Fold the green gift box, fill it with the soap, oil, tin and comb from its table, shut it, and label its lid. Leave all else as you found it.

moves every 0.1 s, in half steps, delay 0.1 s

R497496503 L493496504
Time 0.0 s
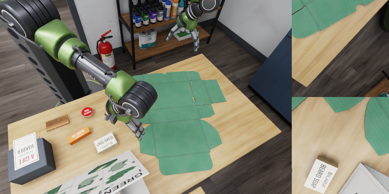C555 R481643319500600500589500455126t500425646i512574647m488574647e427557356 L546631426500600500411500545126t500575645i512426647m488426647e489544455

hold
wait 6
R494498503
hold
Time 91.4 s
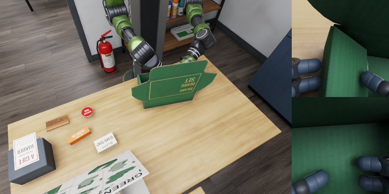C555 R517667371502593464403493477032t500478624i512527630m488527626e463617465 L550657375501577437404483478045t500532630i512470631m488470631e567618500

L497508494500498475500t500499500
hold
hold
Lt500499499
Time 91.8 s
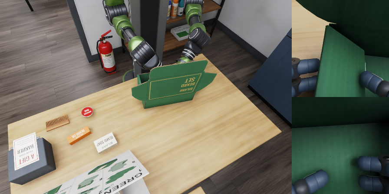C555 R517667371502593464403493477032t500478624i512527630m488527626e463617465 L550658375512576436403496477044t500531630i512470631m488470631e567618499

hold
hold
hold
L503504497497500497500i500505500m500501500
L507504499494500494500
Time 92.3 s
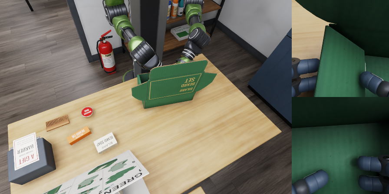C555 R517667371502593464403493477032t500478624i512527630m488527626e463617465 L550658374512576436403496477044t500531629i512470631m488470631e567618499

L510506499492500494500t500500501i500505500
L510506499492500494500t500492497i500505498m500506498
L510506499492500494500t500483492i500510495m500512495
L511506500493500493500t500478487i500514493m500516493
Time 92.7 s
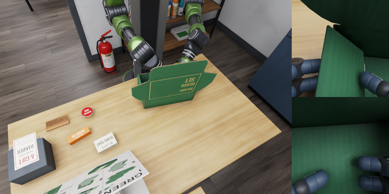C555 R517667371502593464403493477032t500478624i512527630m488527626e463617465 L551658375515573433403498477038t500529629i512474631m488473630e568617501

L511506500493500493500t500483491
L510504501493500493500t500488496i500514496m500514496
L510504501492500494500t500491500i500512497m500512497
L510504501493500496500t500491499m500511497
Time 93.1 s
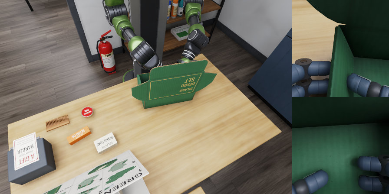C555 R517667371502593464403493477033t500478624i512527630m488527626e463617465 L553659375517569430403501477014t500515622i512484627m488484627e568617503

L508504500496500496500t500489497i500512496m500512496
L507506499t500487495i500512495
Lt500486494m500511495
Li500512494m500511494
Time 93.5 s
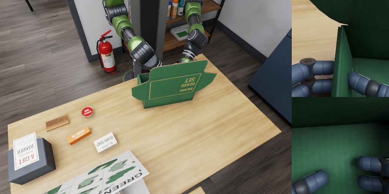C555 R517667371502593464403494477033t500478624i512527630m488527626e463617465 L554659375519567428403503477011t500515625i512487629m488487628e568617504

Lt500486493
Lm500511494
hold
hold
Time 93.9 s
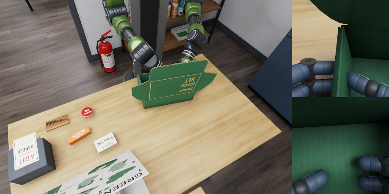C555 R517667371502593464403494477033t500478624i512527630m488527626e463617465 L554659375519566428403503477010t500514625i512487629m488487628e568617505

L506514497
L504522499
L506530500501500499500
L506536500
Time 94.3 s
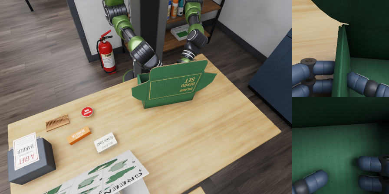C555 R517667371502593464403494477033t500478624i512527630m488527626e463617465 L554659375519566427403503477008t500513625i512488628m488488627e568617505

Lt500489495m500511495
L503530500t500487493i500511495m500511496
L503528500501502499500
hold
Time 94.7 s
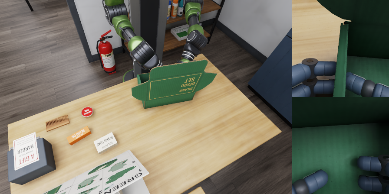C555 R517667371502593464403494477033t500478624i512527630m488527626e463617465 L554660375521567428403504476003t500510624i512489627m488489626e568617504

hold
hold
L503534500499504501500t500491496i500509497m500509498
L501542501499504504500t500493497i500508497m500507498
L501548501t500494498i500507498m500506499
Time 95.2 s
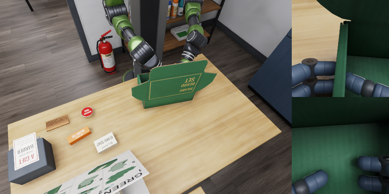C555 R517667371502593464403494477033t500477624i512527630m488527626e463617465 L554660375521567428403504476003t500509624i512489628m488489627e568617504

L503554503497502503500t500495499i500506498
Lt500496499m500505498
Lt500496499i500505498m500505498
L503544500t500496499
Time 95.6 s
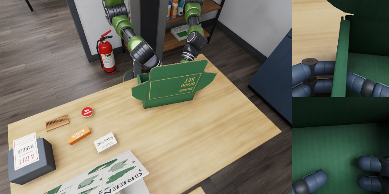C555 R517667371503593464403494477033t500477624i512527630m488526626e463617464 L554662375521569431403503475004t500510625i512489628m488489628e568617503

Li500505499m500504499
L503542500492506503500t500497499
Li500504499
hold
Lt500496499i500505499m500505499
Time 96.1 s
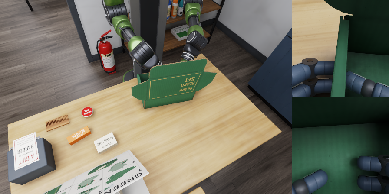C555 R517667371503593464403494477033t500477625i512527630m488526626e463617464 L555662375521569431403505476005t500511625i512489629m488489628e568617503

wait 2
L501534499t500498499i500503499m500502499
L501526499t500500499i500500499m500500499
L500516497t500501500i500498500m500498500
L501506496t500503500i500497500m500497500
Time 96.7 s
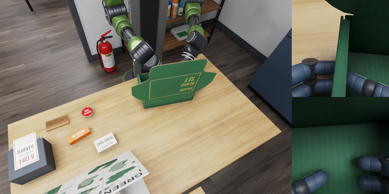C555 R517667371503593464403494477033t500477625i512527630m488526626e463617464 L555662376521570432403504475006t500511625i512488629m488489629e568617503

L500496494t500504500i500496500m500496500
R497528506t500494505 L501490493490506499500t500509501i500491500m500491500
R497508506 Lt500511503i500490501m500489501
R497482506
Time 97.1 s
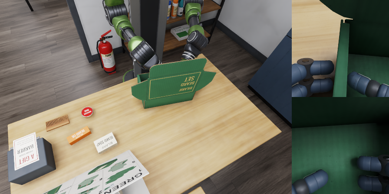C555 R517667371502593465403494477033t500478625i512527630m488527626e463617465 L555661375519568429403503476018t500517626i512482629m488483629e568617504

R499448507497500500500 L499498499t500506503i500495502
R499414507494500497500m500501502 L499492504i500497501m500497501
R496384510489500494500t500498501i500501501 L497464514508500506500t500502501
R483376511484502490500 L494434525520500511500
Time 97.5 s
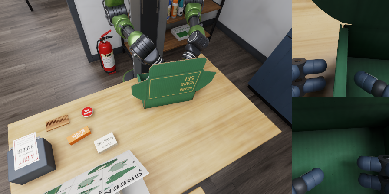C555 R517658372503593464403494477039t500472629i512527630m488528630e463617466 L555660374518567428403503477032t500525629i512476630m488476630e568617504

R449400505480502489500 L491412542527500513500
R415436497479500487500 L489414554527500510500
R397470493480500489500 L491440545518500504500
R401488491483500491500
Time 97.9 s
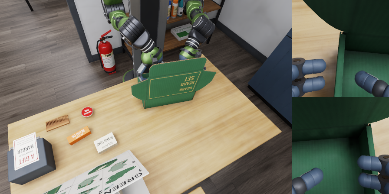C555 R507641372509588453403498478040t500471630i512528631m488528630e460618471 L553646382513578439403499478033t500526629i512475631m488475630e568617505

R434498496
hold
hold
R500500500500500500500
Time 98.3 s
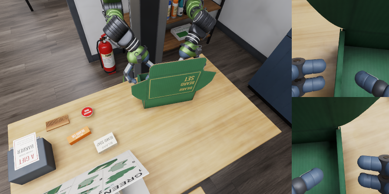C555 R496640371512585448403500478040t500471630i512528631m488528630e458618477 L553644384513579441403500478033t500526629i512475631m488475630e568617505

hold
hold
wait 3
R500500503 L501498504
hold
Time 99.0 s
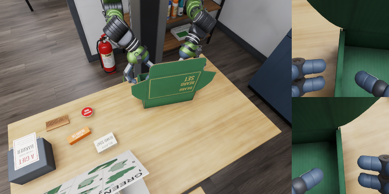C555 R496640370512585448403500478040t500471630i512528631m488528630e458618477 L553644384513579441403500478033t500526629i512475631m488475630e568617505

hold
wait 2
Lt500503502i500498502m500498502
Lt500513511i500488510m500488510
Lt500531517i500470517m500470517
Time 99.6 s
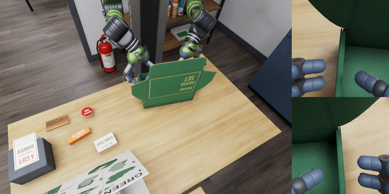C555 R496640371512585448403500478040t500471630i512528631m488528630e458618477 L553644384513579441403500478034t500526630i512475631m488475631e568617505

Lt500541515i500462515m500462515
Lt500536506i500467507m500467507
Lt500521500i500481501m500481501
Lt500510498i500488498m500488498
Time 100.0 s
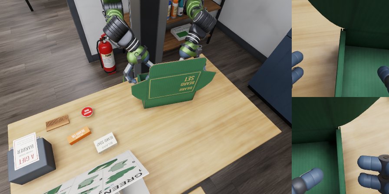C555 R496641371512585448403500478040t500471630i512528631m488528630e458618477 L553644384513579441403500478110t500565647i512438648m488438648e568617505

Li500493499m500493499
hold
Rt500498502i500502501m500502502
Rt500487510i500511509m500512510
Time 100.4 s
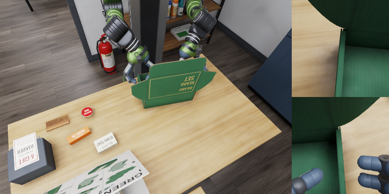C555 R496641371512585448403500478040t500471630i512528631m488528630e458618477 L553644384513579441403500478126t500575645i512426647m488426646e568617505

Rt500471516i500528516m500528516
Rt500461514i500535515m500535515
Rt500467507i500531508m500530508
Rm500517502
